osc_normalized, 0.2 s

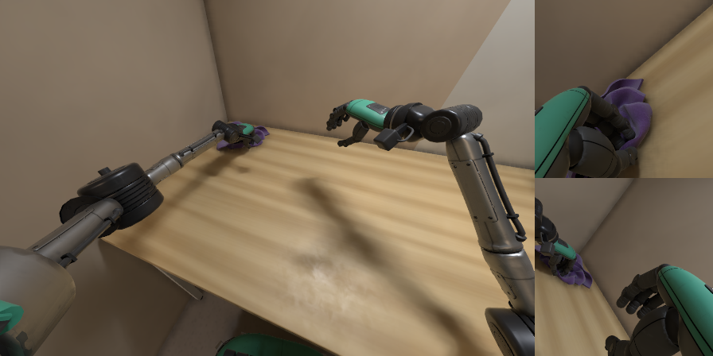R 608 -73 203, 41 34 -85, 65 55 53, 35, tips 15 22 124, 21 72 125, 4 72 125, -12 73 122, -27 75 109. L 798 237 19, 34 3 -94, -93 15 -33, 4, tips 14 -35 124, 21 -57 126, 3 -52 126, -13 -53 122, -28 -54 109. Base. Head 11 34. Camera 161 17 455, 70 16 -70, 20 -98 -3

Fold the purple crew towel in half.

[0.000, 0.000, 0.000, 0.000, 0.000, 0.000, 0.26, 0.000, 0.000, 0.000, 0.000, 0.000, 0.000, 0.000, 0.000, 0.000, 0.000, 0.000, 0.000, 0.000, 0.000, 0.000, 0.009, -0.002, 0.002, -0.003, -0.030, 0.004, 1.00, 0.005, -0.020, 0.001, 0.001, 0.017, 0.002, 0.005, 0.016, 0.005, 0.000, 0.025, 0.001, -0.001, 0.022, 0.000, 0.000, 0.000, 0.000, 0.000, 0.000]
